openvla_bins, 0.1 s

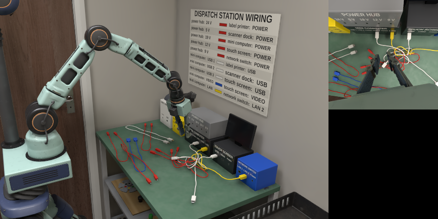R 97 106 1394, 21 81 55, 72 25 -64, 27. Base. Camera 730, 1 -94 -35

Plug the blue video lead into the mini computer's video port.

113 122 136 130 114 121 50 128 128 128
